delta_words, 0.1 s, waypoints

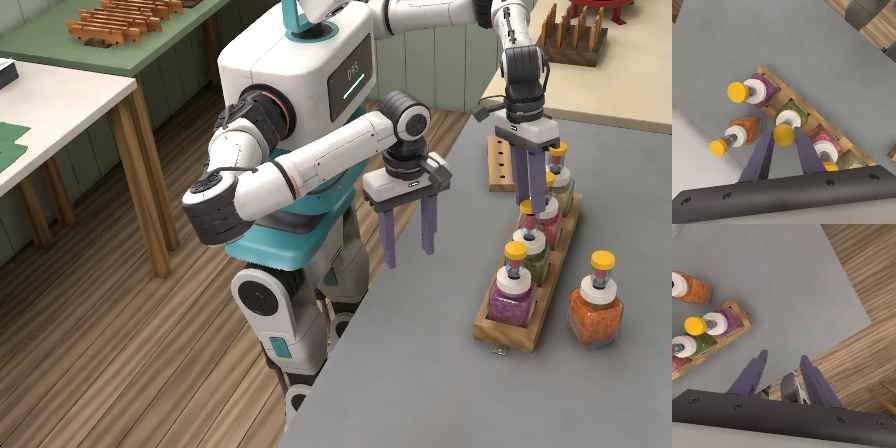R 54 858 1039, 0 100 0, -91 0 -41, 60. L 287 895 1206, 9 98 -19, -41 21 89, 37. Base. Camera 1096, -5 61 79, 100 8 0

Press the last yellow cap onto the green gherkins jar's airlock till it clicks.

R away 1 tipleft 1 L right 1 down 1 close 37 B500500500
